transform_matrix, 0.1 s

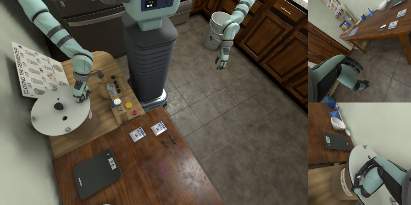R 371 -501 222, -1 0 -100, 64 -77 -1, 9, tips 14 23 91, 15 53 92, 5 36 57. L 411 288 223, 0 0 -100, -97 26 0, 32, tips 13 -17 104, 17 -61 105, 3 -62 105. Base. Camera 788 -346 868, -38 23 -90, 38 92 7
right matrix: 0.768 0.641 -0.006 0.371 0.641 -0.768 0.003 -0.501 -0.003 -0.006 -1.000 0.222; gripper: 0.009; thumb: 0.014 0.023 0.091; index: 0.015 0.053 0.092; middle: 0.005 0.036 0.057
left matrix: -0.261 -0.965 -0.003 0.411 -0.965 0.261 -0.001 0.288 0.002 0.003 -1.000 0.223; gripper: 0.032; thumb: 0.013 -0.017 0.104; index: 0.017 -0.061 0.105; middle: 0.003 -0.062 0.105
base: 0.000 0.000 0.000

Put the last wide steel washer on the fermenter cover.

right matrix: 0.768 0.641 -0.006 0.371 0.641 -0.768 0.003 -0.500 -0.003 -0.006 -1.000 0.223; thumb: 0.014 0.022 0.091; index: 0.015 0.054 0.092
left matrix: -0.261 -0.965 -0.004 0.411 -0.965 0.261 -0.001 0.288 0.002 0.004 -1.000 0.223; gripper: 0.033; thumb: 0.013 -0.016 0.104
